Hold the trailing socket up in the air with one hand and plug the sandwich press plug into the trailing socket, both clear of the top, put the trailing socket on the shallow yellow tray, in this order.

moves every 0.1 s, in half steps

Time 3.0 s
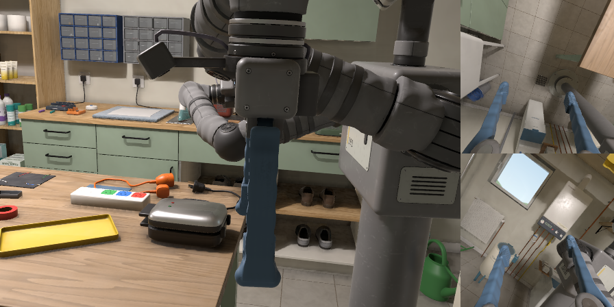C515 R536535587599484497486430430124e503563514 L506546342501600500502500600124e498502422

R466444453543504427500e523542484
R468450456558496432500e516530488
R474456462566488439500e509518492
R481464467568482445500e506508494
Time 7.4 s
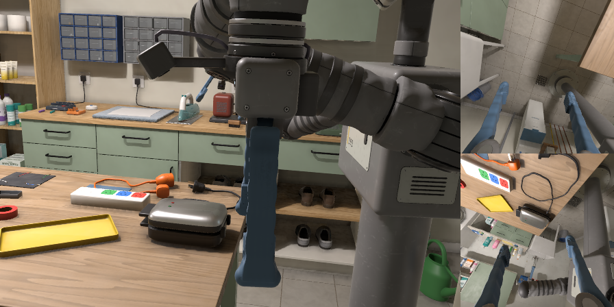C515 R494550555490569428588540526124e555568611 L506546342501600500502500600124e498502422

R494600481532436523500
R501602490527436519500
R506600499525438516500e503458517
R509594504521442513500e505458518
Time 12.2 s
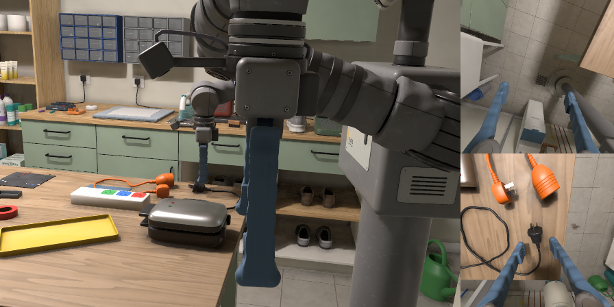C515 R482609574501600500498500600054e550525617 L506546342501600500502500600124e498502422

R500568500
R501550502
R500532500
R500518500
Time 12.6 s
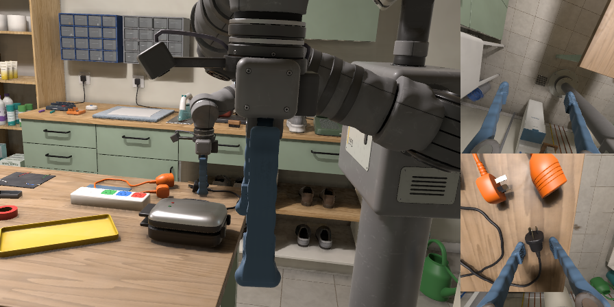C515 R482617574501600500498500600054e548528617 L506546342501600500502500600124e498502422

hold
R500502500
R500500500500500500460
R500500500500500500460
R500500500500500500460
hold
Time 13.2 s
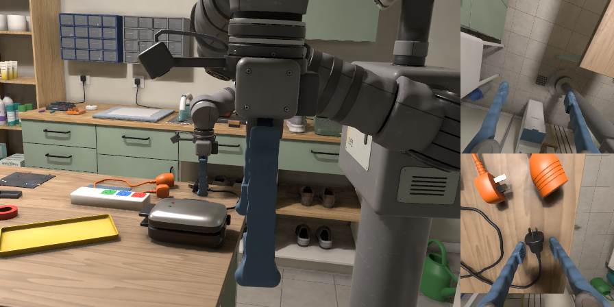C515 R482618574501600500498500600052e548528617 L506546342500600500502500600124e498502422

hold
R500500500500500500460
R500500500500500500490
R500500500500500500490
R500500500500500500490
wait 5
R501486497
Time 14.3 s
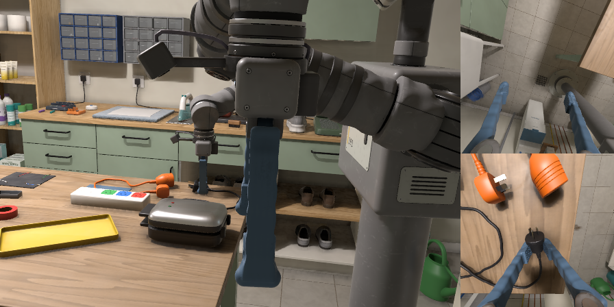C515 R482618574501600500498500600024e548528617 L506546342501600500502500600124e498502422

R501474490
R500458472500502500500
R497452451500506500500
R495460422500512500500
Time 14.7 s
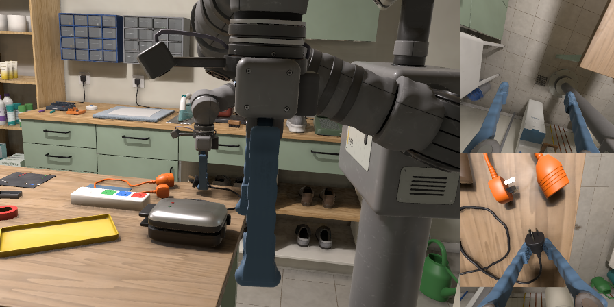C515 R482612570501600500500500600026e548526616 L506545342500600500502500600124e498502422

R495474399500516500490
R495488383500520500490e428490458
R496496376500520500490
R495502378500520500490
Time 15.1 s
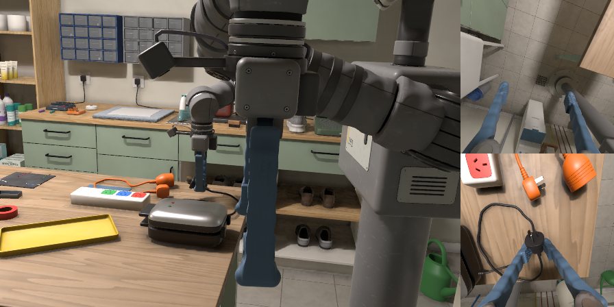C515 R481609552500600500510499599024e537525610 L506545342501600500502500600124e498502422

R495508387499518498490
R497514410497514499490
R497520430
R500520456498504501500
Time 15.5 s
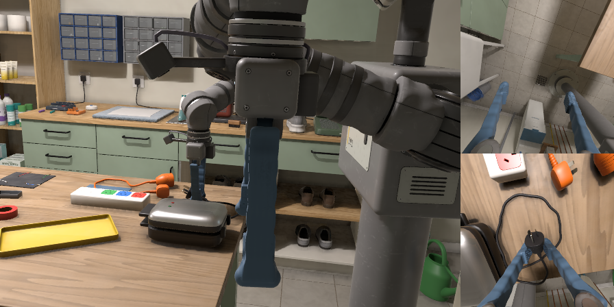C515 R480611536501600500518500598024e526526602 L506546341501600500502500600124e498502422

R499516475
R500510488
hold
hold
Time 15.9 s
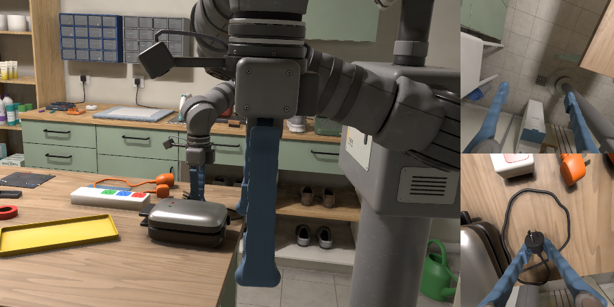C515 R480613533501600500519500598024e524528600 L506546342501600500502500600124e498502422

R499500498
hold
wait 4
R500504500500500496500
R502508499499498489500
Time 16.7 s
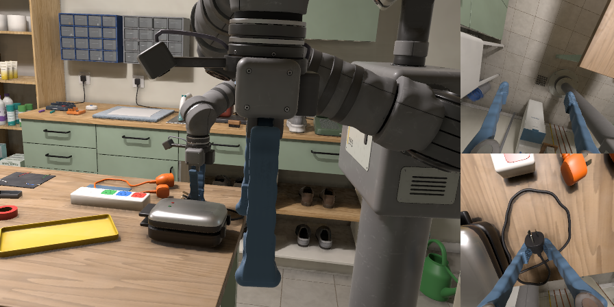C515 R480614532502600500519500598024e524528600 L506545342500600500502500600124e498502422

R502516499496496481500
R503520498496494477500
R504520500496494477500
R503516501496494481535
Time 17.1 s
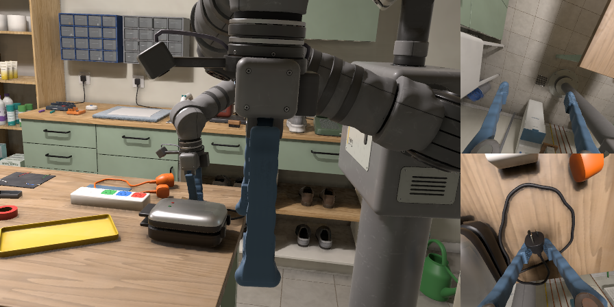C515 R481617532514599498515500599024e521529597 L506546342501600500502500600124e498502422

hold
R500504500
hold
hold
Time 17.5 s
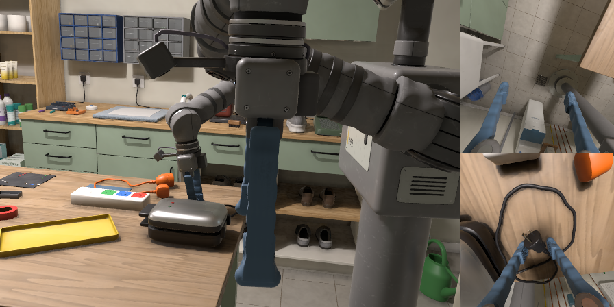C515 R481618532518598497514500599056e520530596 L506546342501600500502500600124e498502422

hold
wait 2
R500494500500500500515
R498486501
R494466501
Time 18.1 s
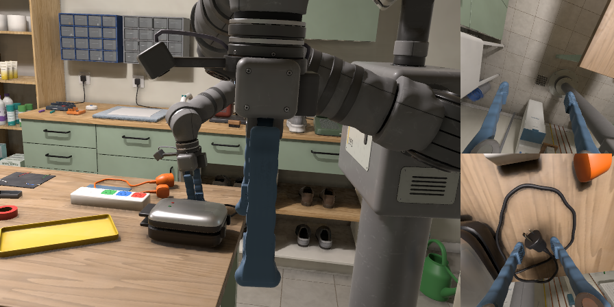C515 R481617532518598497514500599061e520529596 L506546342500600500502500600124e498502422

R487446505
R478430517499496498500
R469426534499490498500
R453436559496482498500
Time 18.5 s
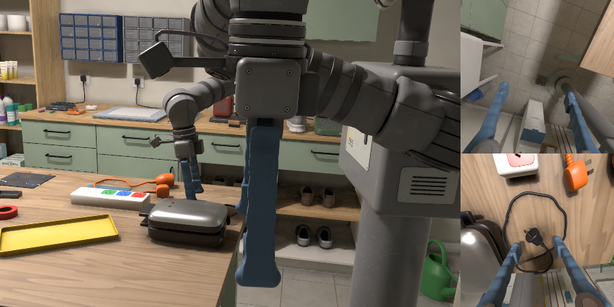C515 R478607535518598497512500599074e521524597 L506546341500600500502500600124e498502422

R443450581495474499500
R433464600493468500500
R432472610493466500500
R429474614493464500500
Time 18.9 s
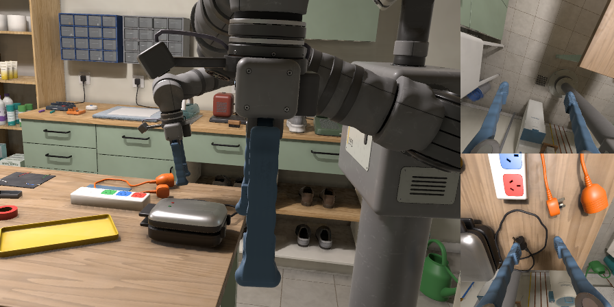C515 R467599550519598496496505600074e523520598 L506546342500600500502500600124e498502422

R428476615493464500500
R428476615493462500500
R428478615493462500500
R434484607496466500500
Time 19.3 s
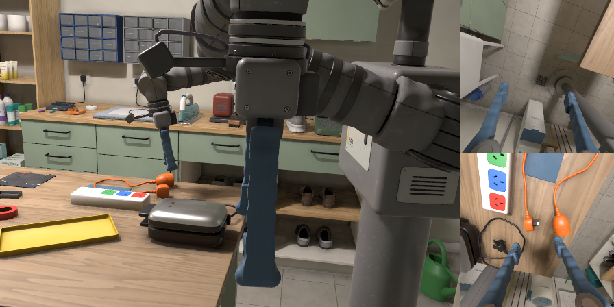C515 R455595569521598495475510596074e521517596 L506546342500600500502500600124e498502422

R442492593496470500500
R459508569498476501500
R476522546498484501500
R492530523
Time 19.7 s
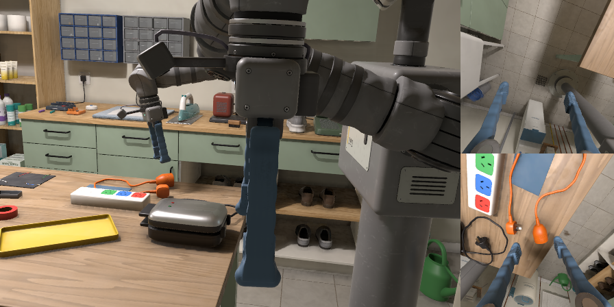C515 R447596582522598495461513591074e516519590 L506546342501600500502500600124e498502422

R499526510
R501518502
hold
hold
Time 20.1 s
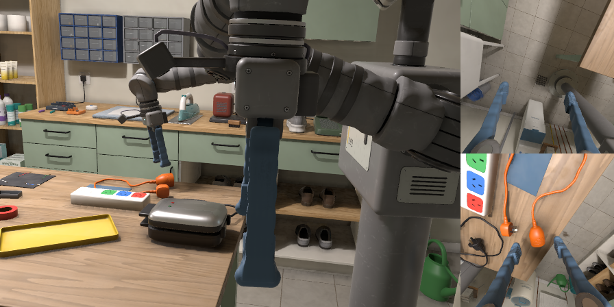C515 R447599583522598496460513591074e515521590 L506546342501600500502500600124e498502422

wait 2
L502500499
L505500497499502498500
L508498493497504495500e496512498
L513496490495506491500e493524495
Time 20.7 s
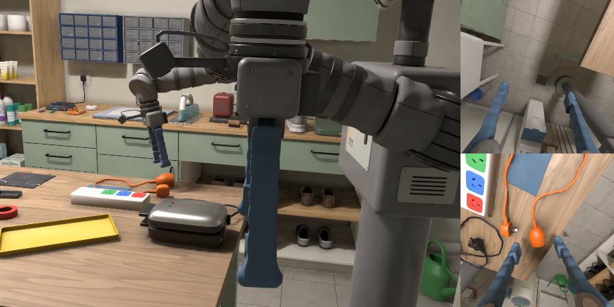C515 R447599583521598496460513591074e516521590 L507545341501600499503501600124e498502422

L518496487493508488500e489534493
L525494483492512486500e488540491
L530490480490514483500e487548489
L532486479488518479500e486556487
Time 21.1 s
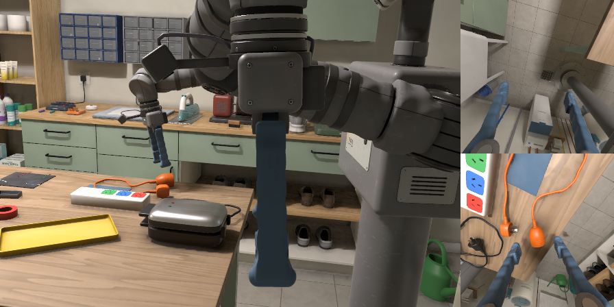C515 R447599583521598496460513591074e516521590 L510544339509599495509505599124e496508420

L535484480485520474500e487564485
L535480480486522471500e487574485
L536476482485524465500e489582481
L535472485485526462500e491590480
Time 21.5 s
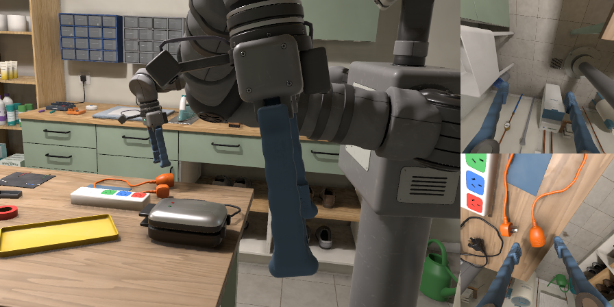C515 R447599583521598496460513591074e516521590 L516541335523596484523510597124e494520417

L532468488484530456500e494598478
L528464493487532452500e499606475
L522458499485532446500e505612472
L522446506486530439500e512616465
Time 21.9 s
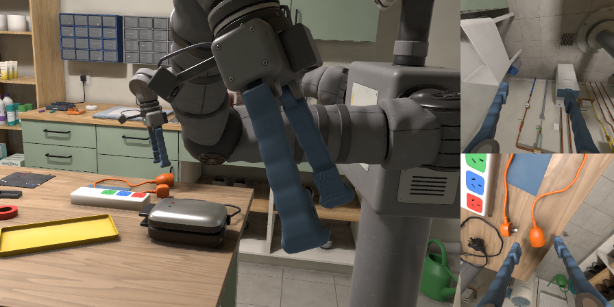C515 R447599583521598496460513591074e516521590 L521535334543585470542510590124e493537414

L525428516484526431500e519614457
L531406526481516426500e524604445
L534386543479506422500e529590433
L530376564476496422500e532580424
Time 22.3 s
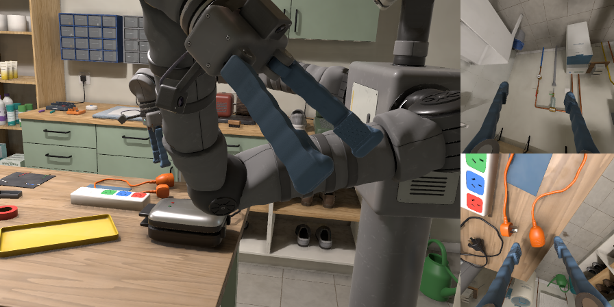C515 R447599583521598496460513591074e516521590 L526521338568558456555499584124e497555405

L517378590476486422500e537574416
L500390613475478420500e544570415
L481412635475472420500e550570414
L464440654473466421500e558568412
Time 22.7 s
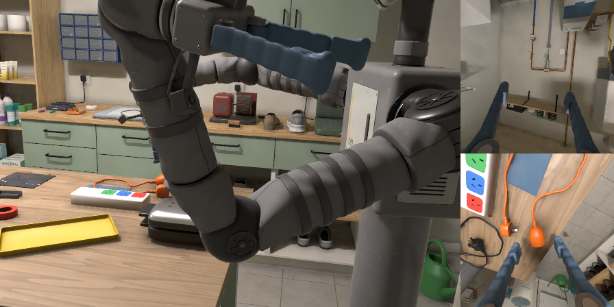C515 R447599583521598496460513591074e516521590 L527502355589515457545489589124e503567392

L449476672469460426500e563564413
L446512704462452437500e561556426
L456540737449444460500e543542459
L475554758439440486500e516524500
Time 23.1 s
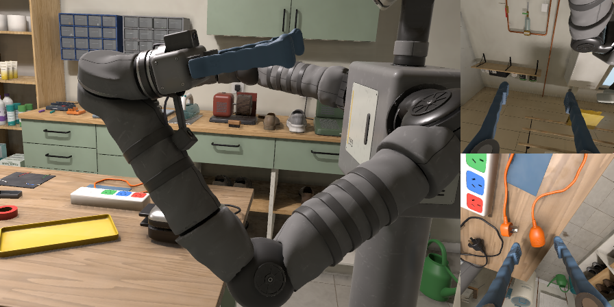C515 R447599583521598496460513591074e516521590 L518501387594473481519496598124e513577380

L489558767433440511500e489506536
L491558770429442525500e470492561
L485560785434442533500e458474579
L479564809443444542500e443448595
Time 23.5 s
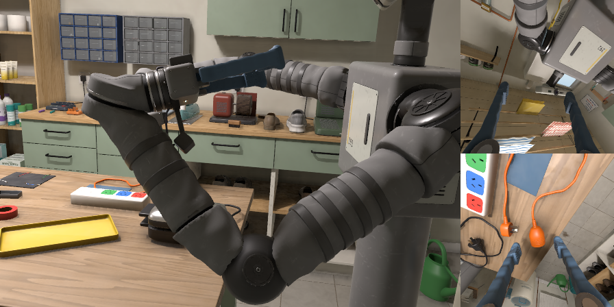C515 R447599583521598496460513591074e515521590 L516511432596481521486534593124e510577389

L483568816461454552500e436422601
L493572799476468560500e438404600
L504582765487480565500e445396594
L509596732490488570500e456396588
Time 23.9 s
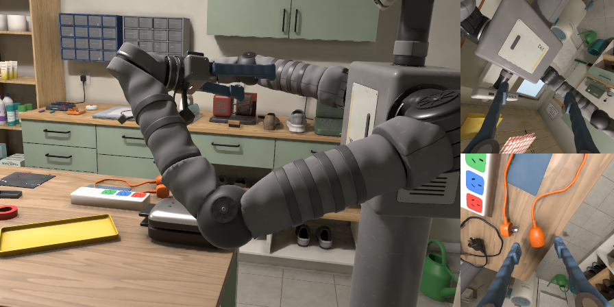C515 R447599583521598496460513591074e515521590 L515523481591515539458541581124e499564406

L506612704492494574500e467396583
L497622677491498577500e476398578
L487628650492502578500e484402573
L472628624491506581500e491404569
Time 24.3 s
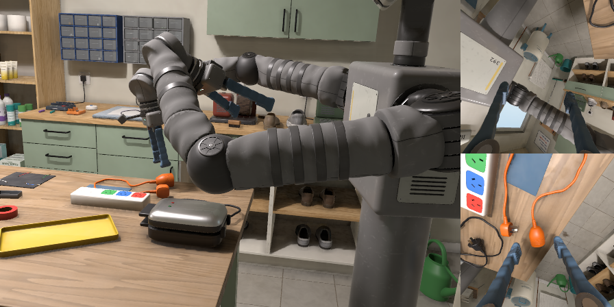C515 R447599583521598496460513591074e515521590 L515543512577552537445524580124e495547420

L458624600491510581500e497408564
L445614577489514578500e503414561
L434602558490516575500e506420554
L426588544490518570500e510426550
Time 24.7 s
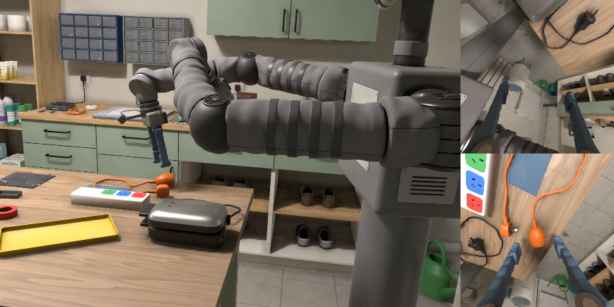C515 R447599583521598496460513591074e515521590 L507564527550582528445505584124e495533431

L422574533489518566500e511432544
L419560523489518562500e514438540
L421546515488518555500e514446536
L426534508488516548500e513454532
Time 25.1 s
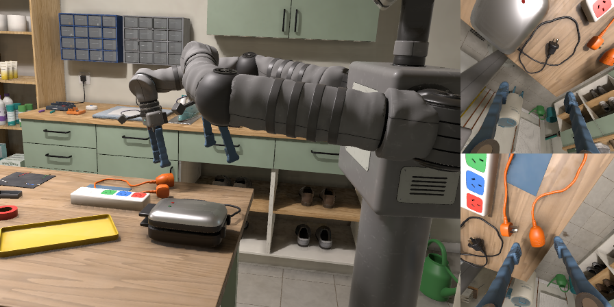C515 R447599583521598496460513591074e516521590 L494575531521596518456493589124e497523438

L433526504489514541500e512462525
L444518502492514534500e511468519
L453512499493510527500
L468506500495508519500
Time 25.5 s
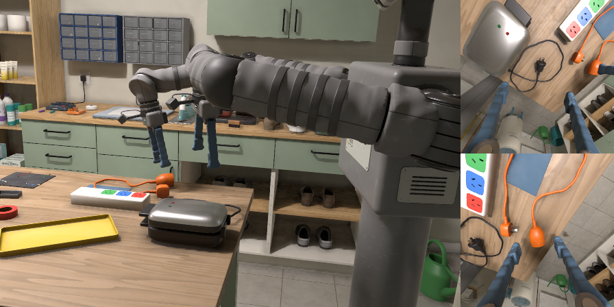C515 R447599583521598496460513591074e516521590 L484579531501599511465490593124e499517442

L479504500495504512500
hold
hold
hold
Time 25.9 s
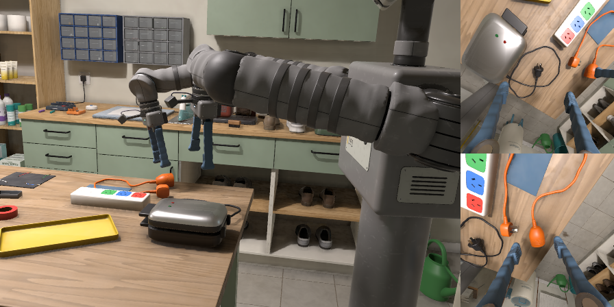C515 R447599583521598496460513591074e516521590 L481580531496600509467490594124e499516443

R501502502500500500480 L500500500501500502460
R503512501 L500510500500500500460
R506524499 L499524503500500500460
R509544495 L499546505497500499500
